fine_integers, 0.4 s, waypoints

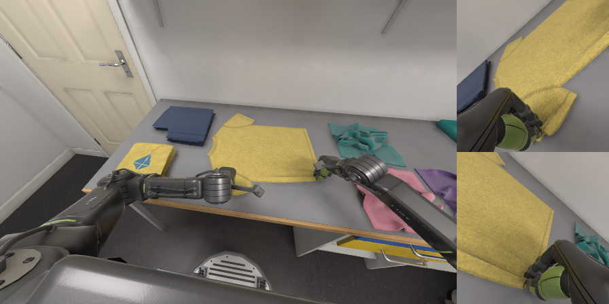R 484 -296 816, 0 0 -100, 100 0 0, 0, tips 14 38 126, 21 52 126, 5 51 126, -13 47 122, -27 49 110. L 376 49 816, 1 -1 -100, -100 -1 -1, 0, tips 14 -39 125, 22 -50 126, 5 -48 125, -12 -47 122, -28 -49 110. Base. Head 9 49. Camera 98 11 1344, 65 10 -75, 15 -99 0
48404,-29582,81635,-22202,-22222,-60,0,1406,3833,12554,2062,5203,12613,500,5122,12561,-1251,4709,12205,-2712,4905,10965,37607,4872,81578,-22295,22091,-163,0,1435,-3886,12453,2163,-5004,12559,453,-4777,12518,-1248,-4686,12190,-2791,-4918,10965,0,0,0,1509,8494

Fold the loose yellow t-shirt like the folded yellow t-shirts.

48364,-29732,81604,-22211,-22204,0,0,2206,8633,9554,1820,2461,11202,495,3867,11848,-1248,4777,12198,-2794,4986,10962,37718,4950,81890,-22216,22213,23,0,2151,-8366,9612,1780,-2322,11138,519,-3515,11779,-1248,-4678,12190,-2774,-4997,10962,42,51,2,1528,8483
